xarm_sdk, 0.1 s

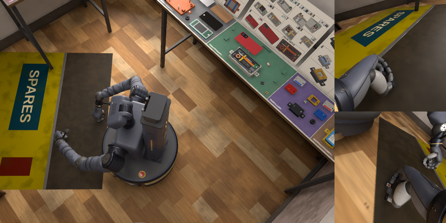R 404 -182 -3, -13 1 -99, 13 99 0, 6, tips 18 32 106, 18 61 108, 7 44 66, -10 41 60, -22 41 54. L 635 30 -4, -10 -39 -92, -97 26 0, 0, tips 18 -35 106, 19 -56 108, 6 -43 67, -9 -41 60, -21 -40 54. Base. Camera -280 521 2164, 8 -39 -92, -96 -29 4
right.set_servo_cartesian([403.8, -181.9, -2.6, -179.8, -7.5, 172.3])
right.set_gripper_position(50)
right.move_thumb(17.8, 31.6, 106.3)
right.move_index(18.0, 60.5, 107.9)
right.move_middle(6.7, 44.2, 66.4)
right.move_ring(-9.7, 41.0, 59.6)
right.move_little(-21.6, 40.8, 53.9)
left.set_servo_cartesian([634.9, 29.7, -3.9, 180.0, -23.7, -104.8])
left.set_gripper_position(0)
left.move_thumb(17.6, -35.2, 106.0)
left.move_index(18.6, -55.5, 107.9)
left.move_middle(6.0, -43.3, 67.1)
left.move_ring(-9.5, -40.6, 60.4)
left.move_little(-21.3, -40.2, 54.2)
base.move(0.0, 0.0, 0.0)

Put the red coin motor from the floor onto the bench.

right.set_servo_cartesian([403.8, -181.9, 1.3, -179.8, -7.5, 172.3])
right.set_gripper_position(25)
right.move_thumb(17.5, 33.6, 104.8)
right.move_index(17.9, 57.8, 106.4)
right.move_middle(6.7, 44.2, 66.3)
right.move_ring(-9.8, 41.1, 59.4)
right.move_little(-21.0, 39.9, 54.5)
left.set_servo_cartesian([634.8, 29.7, 0.0, 179.9, -23.7, -104.8])
left.move_thumb(17.7, -37.6, 104.9)
left.move_index(18.6, -52.8, 106.7)
left.move_middle(6.0, -44.3, 66.1)
left.move_ring(-10.5, -41.6, 59.4)
left.move_little(-21.1, -40.3, 53.9)
base.move(0.1, 0.0, 0.0)
